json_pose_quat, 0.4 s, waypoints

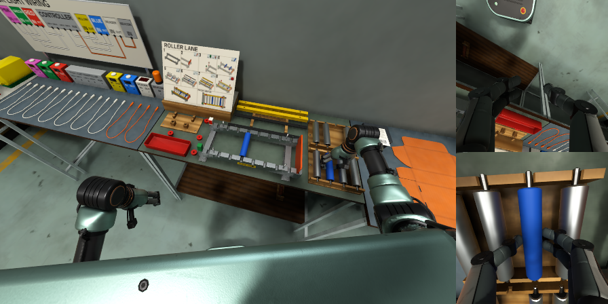R 470 -525 29, 0 0 -100, 33 94 0, 29, tips 0 -23 146, 12 23 147, -12 23 146. L 331 270 129, 21 0 -98, -15 99 -3, 36, tips 0 27 145, 12 -26 146, -12 -26 147. Base. Camera 123 -6 731, 55 -5 -83, -8 -100 0
{"right": {"position": [0.470, -0.525, 0.029], "rotation": [0.002, -0.169, -0.986, 0.000], "gripper": 0.029, "thumb": [0.000, -0.023, 0.146], "index": [0.012, 0.023, 0.147], "middle": [-0.012, 0.023, 0.146]}, "left": {"position": [0.331, 0.270, 0.129], "rotation": [0.103, -0.078, 0.992, -0.007], "gripper": 0.036, "thumb": [0.000, 0.027, 0.145], "index": [0.012, -0.026, 0.146], "middle": [-0.012, -0.026, 0.147]}, "base": [0.000, 0.000, 0.000]}

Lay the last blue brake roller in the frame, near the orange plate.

{"right": {"position": [0.470, -0.525, 0.032], "rotation": [0.007, -0.171, -0.985, -0.005], "gripper": 0.010, "thumb": [0.000, 0.012, 0.127], "index": [0.012, -0.006, 0.135], "middle": [-0.012, -0.006, 0.135]}, "left": {"position": [0.330, 0.269, 0.129], "rotation": [0.104, -0.074, 0.992, -0.008], "gripper": 0.035}, "base": [0.001, 0.000, 0.000]}
